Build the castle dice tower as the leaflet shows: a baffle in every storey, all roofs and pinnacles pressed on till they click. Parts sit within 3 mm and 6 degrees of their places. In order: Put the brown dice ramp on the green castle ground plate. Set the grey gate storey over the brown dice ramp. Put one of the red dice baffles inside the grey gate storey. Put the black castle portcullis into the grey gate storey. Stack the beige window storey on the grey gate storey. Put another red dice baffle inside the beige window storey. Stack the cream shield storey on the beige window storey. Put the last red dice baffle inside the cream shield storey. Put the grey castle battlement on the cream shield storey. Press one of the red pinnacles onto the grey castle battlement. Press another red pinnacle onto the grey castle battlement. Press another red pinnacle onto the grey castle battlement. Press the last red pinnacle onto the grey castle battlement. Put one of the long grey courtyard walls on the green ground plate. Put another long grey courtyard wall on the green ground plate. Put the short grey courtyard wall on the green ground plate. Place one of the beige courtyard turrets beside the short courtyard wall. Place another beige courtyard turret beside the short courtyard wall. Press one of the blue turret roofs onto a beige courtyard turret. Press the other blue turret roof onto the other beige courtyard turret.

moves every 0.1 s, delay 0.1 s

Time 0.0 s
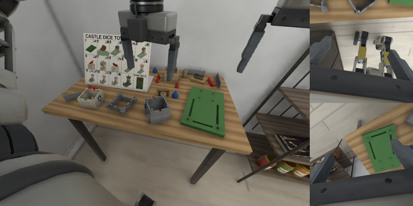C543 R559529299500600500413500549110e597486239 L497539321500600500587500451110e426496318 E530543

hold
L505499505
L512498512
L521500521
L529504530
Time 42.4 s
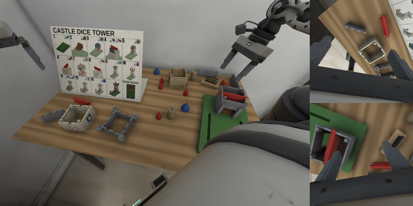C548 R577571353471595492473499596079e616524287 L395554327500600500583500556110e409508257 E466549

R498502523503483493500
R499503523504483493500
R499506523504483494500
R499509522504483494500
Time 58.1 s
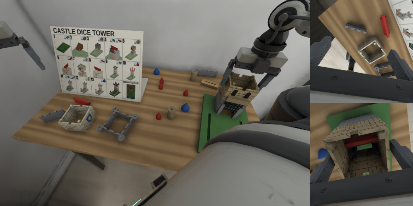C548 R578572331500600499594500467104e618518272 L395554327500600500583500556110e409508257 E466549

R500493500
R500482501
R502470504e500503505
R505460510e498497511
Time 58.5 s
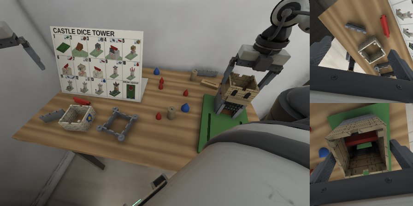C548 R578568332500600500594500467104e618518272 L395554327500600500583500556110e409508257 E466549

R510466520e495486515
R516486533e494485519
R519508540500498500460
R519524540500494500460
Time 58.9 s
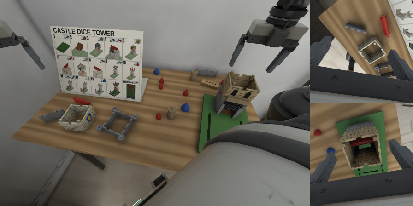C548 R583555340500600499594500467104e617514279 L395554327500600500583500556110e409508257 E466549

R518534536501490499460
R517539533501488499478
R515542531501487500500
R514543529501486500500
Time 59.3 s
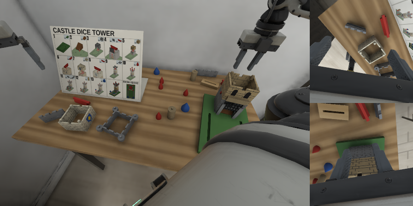C548 R590568356500600499598500479042e614517289 L395554327500600500583500556110e409508257 E466549

R513544526501486499500
R512546523501486499500
R509543517501489499500
R506535510501493500500
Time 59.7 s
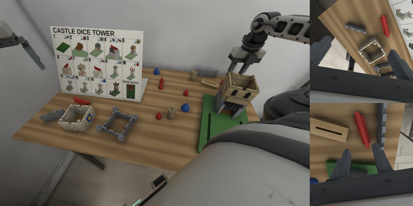C548 R596587367500600499600500499042e611522298 L395554327500600500583500556110e409508257 E466549

R503522505
R501510501
hold
R500500500500500499500
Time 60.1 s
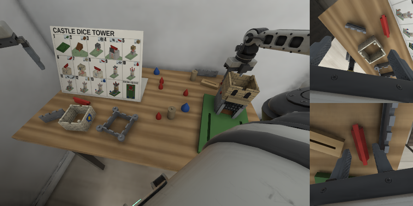C548 R597597370499600500600501505042e609524301 L395554327500600500583500556110e409508257 E466549

hold
hold
hold
R500508499
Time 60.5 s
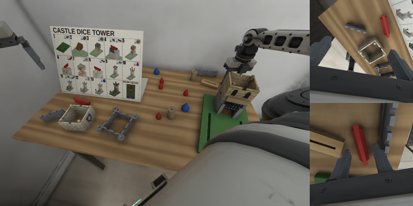C548 R597597370500600500600500505042e609524301 L395554327500600500583500556110e409508257 E466549

R499515498
R499519499500499501500
R500517500
R500511500500500500500
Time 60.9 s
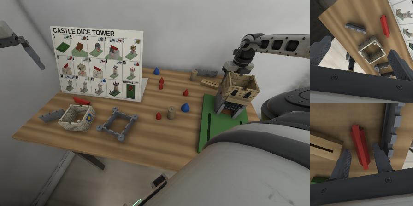C548 R597602370500600500600500506042e608525302 L395554327500600500583500556110e409508257 E466549

hold
hold
R500499500500500500460
R500500500500500500460
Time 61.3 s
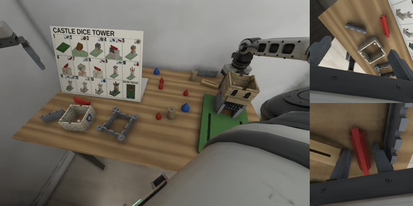C548 R597605370500600500600500506042e608526303 L395554327500600500583500556110e409508257 E466549

R500500500500500500466
hold
R500498500
R500489500
R500477500500501500500
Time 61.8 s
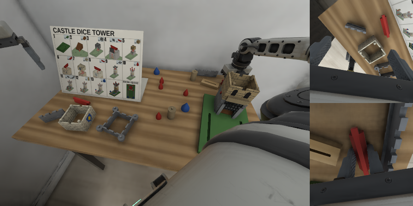C548 R597605370500600500600500506023e608526303 L395554327500600500583500556110e409508257 E466549

R500464499500504500500
R499456498500506500500
R498451496500507500500e505495491
R497450494500507500500e505499491
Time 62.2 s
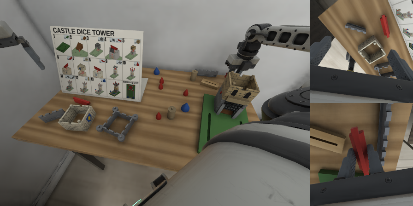C548 R597591369500600500600500501023e610523300 L395554327500600500583500556110e409508257 E466549

R496451491500507500500e504497492
R495452488499508500500
R491455482499508500500
R488459476500508500500
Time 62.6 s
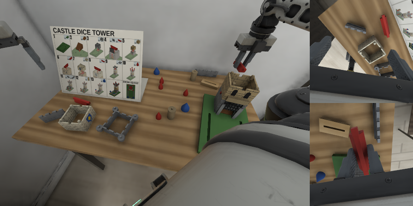C548 R595569366500600500599500490023e612521296 L395554327500600500583500556110e409508257 E466549

R485466469500507500500
R482475463499507501500e507485475
R479486458499508501500e507483470
R478497456499508500500e507488468
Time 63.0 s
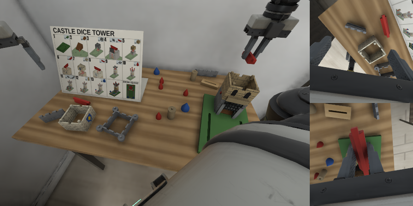C548 R589554353500600501598500479023e614517287 L395554327500600500583500556110e409508257 E466549

R479508457499507501500e507494467
R481516461499506501500
R487521474
R493522488
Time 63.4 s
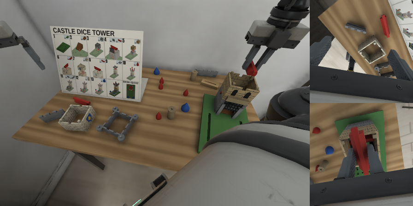C548 R580556335500600500595500468023e617513274 L395554327500600500583500556110e409508257 E466549

R498515497
hold
hold
hold
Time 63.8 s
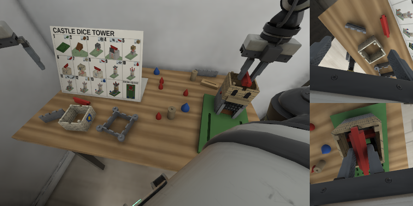C548 R578562331500600500595500467023e617512271 L395554327500600500583500556110e409508257 E466549

R499500500500501500500
R498501500
R498502500500501500500
R499503500
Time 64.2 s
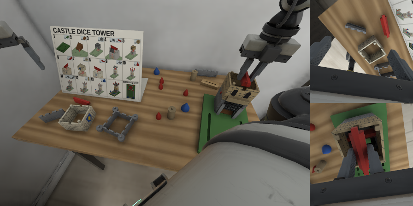C548 R578563331500600500594500466023e617512271 L395554327500600500583500556110e409508257 E466549

R500506500
R500509500
R500508500
R500506500
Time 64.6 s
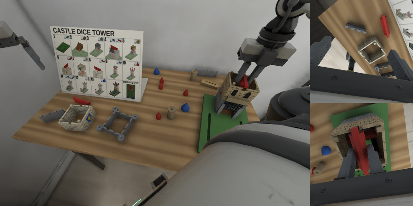C548 R578565331500600500594500466023e617512271 L395554327500600500583500556110e409508257 E466549

R501503500
hold
R502502499
hold
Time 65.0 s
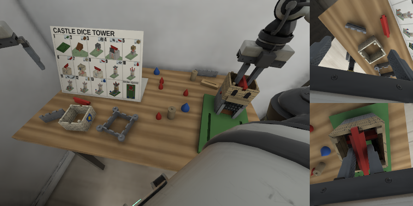C548 R578566332500600500594500466023e617512271 L395554327500600500583500556110e409508257 E466549

R501504500
R499504501
R499505500
R499506500
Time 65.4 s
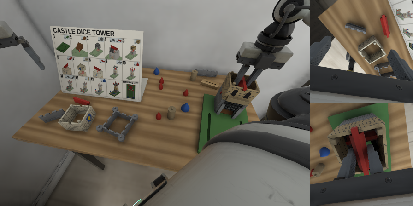C548 R578568331500600500594500466023e617512271 L395554327500600500583500556110e409508257 E466549

hold
hold
hold
R500501500500500500510
hold
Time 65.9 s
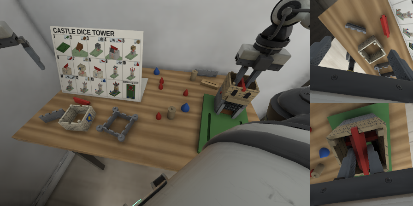C548 R578569331500600500594500466023e617512271 L395554327500600500583500556110e409508257 E466549

hold
R500500500
R500494500
R500484500
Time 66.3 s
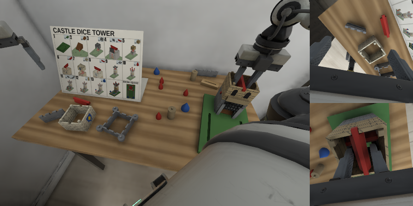C548 R578569331500600500594500466033e617512271 L395554327500600500583500556110e409508257 E466549

R494475500e500503505
R483471500
R470477499
R459489498
